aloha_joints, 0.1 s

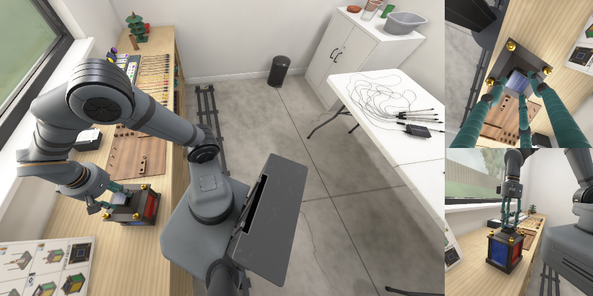R joints 52 -98 24 107 -15 57 20, 397 125 217, -1 -1 -100, -19 98 0, 56. Torso joints 817. Base. Camera -31 106 836, 23 -48 -85, -90 -43 0
[0.900, -1.703, 0.423, 1.876, -0.265, 0.995, 0.350, 0.44, 0.817, 0.000, 0.000, 0.000]

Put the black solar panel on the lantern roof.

[0.903, -1.706, 0.429, 1.879, -0.262, 0.983, 0.354, 0.37, 0.817, 0.000, 0.000, 0.000]
